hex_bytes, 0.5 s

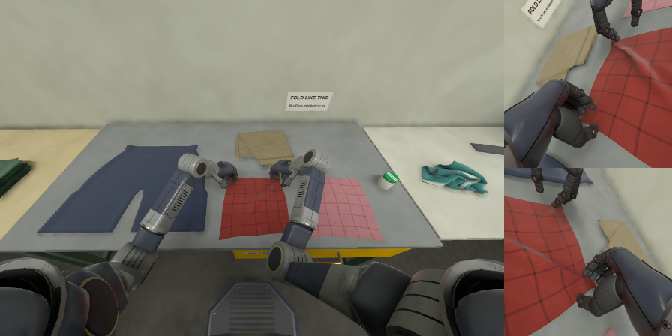R 116 601 427, 1 100 0, -67 1 74, 32, tips 15 23 124, 22 71 126, 4 70 126, -12 70 122, -27 72 109. L -97 600 417, 0 100 0, -63 0 -77, 26, tips 13 -27 123, 23 -67 128, 2 -67 127, -13 -67 122, -28 -69 109. Base. Head 0 50. Camera 1491, 0 77 64, 100 0 0

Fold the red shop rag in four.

87B72A7EB7FF802A347308057A58077F385B7F77FF85C7F97FF8608027FE8628038A48CB7F080980A58A84880585A80A7F87AB7F880A7A97F97FE78E801803791803800800800800800
